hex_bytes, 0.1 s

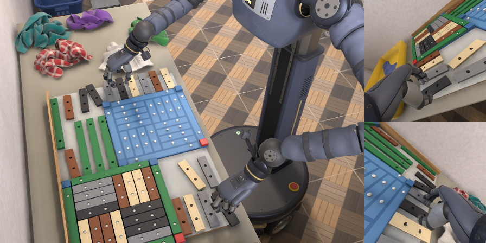R -233 1022 1137, -2 100 -1, -95 -3 -30, 32, tips 15 23 124, 24 71 125, 6 70 125, -10 40 66, -21 39 59. L 128 1022 621, -2 100 -1, 90 2 43, 34, tips 15 -23 124, 24 -71 125, 6 -71 125, -10 -40 66, -22 -39 60. Base. Camera 1810, 0 74 68, 100 0 0

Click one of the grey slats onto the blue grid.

8048AE8118207FB800A157FF7EA7FF80080080080080C806800800800800800800800800800800800800A62800800800800800800800800800800800800800800800800800800
